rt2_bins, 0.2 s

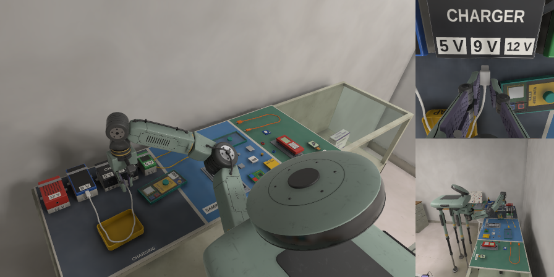R 692 172 56, 0 0 -100, 1 -100 0, 16. Base. Camera -51 387 833, 64 -48 -61, -56 -83 7

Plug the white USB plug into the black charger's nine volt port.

0 130 128 127 128 128 128 255 128 128 128
